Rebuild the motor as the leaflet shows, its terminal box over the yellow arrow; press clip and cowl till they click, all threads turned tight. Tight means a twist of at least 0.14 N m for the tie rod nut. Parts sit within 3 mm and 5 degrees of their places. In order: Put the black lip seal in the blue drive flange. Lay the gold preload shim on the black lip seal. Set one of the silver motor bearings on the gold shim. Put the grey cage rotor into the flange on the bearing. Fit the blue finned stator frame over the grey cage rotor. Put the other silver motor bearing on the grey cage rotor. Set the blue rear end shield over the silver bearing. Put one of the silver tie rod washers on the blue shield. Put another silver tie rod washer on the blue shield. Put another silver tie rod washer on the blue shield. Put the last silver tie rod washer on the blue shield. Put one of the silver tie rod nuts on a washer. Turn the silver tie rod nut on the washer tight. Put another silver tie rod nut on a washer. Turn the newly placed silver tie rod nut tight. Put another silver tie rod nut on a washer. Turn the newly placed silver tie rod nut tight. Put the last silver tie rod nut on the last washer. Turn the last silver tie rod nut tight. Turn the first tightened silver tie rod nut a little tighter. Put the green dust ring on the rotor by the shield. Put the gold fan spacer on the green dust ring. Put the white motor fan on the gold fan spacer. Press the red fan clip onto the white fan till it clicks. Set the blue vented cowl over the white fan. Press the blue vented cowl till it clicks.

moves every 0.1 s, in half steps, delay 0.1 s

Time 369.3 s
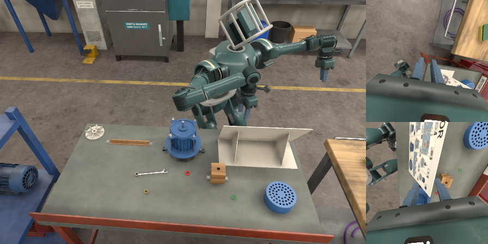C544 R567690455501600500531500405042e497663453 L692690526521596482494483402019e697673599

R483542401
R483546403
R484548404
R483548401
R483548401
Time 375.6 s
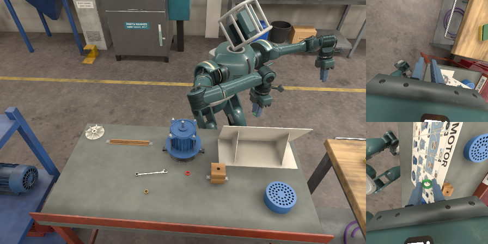C544 R586694466500600499531499405024e513659449 L692690526521596482494483402019e697674599

R537506586
R529516571
R519528547
R511536526
R504526509
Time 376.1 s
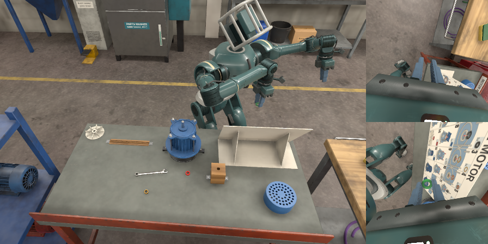C544 R593697484500600499531500405024e527655449 L692690526521596482494483402019e697674599

hold
R500500500
hold
B500500499
B499497491
B496491475
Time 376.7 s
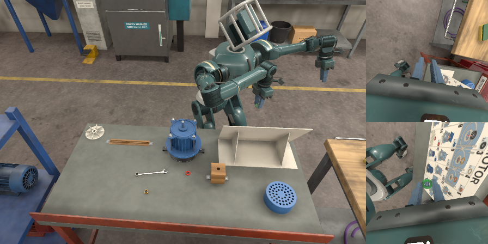C544 R593700485500600500531500405024e528656449 L691690526521596482494483402019e697674599

B494485459
B492481446
B490478437
B490477434
B491478439
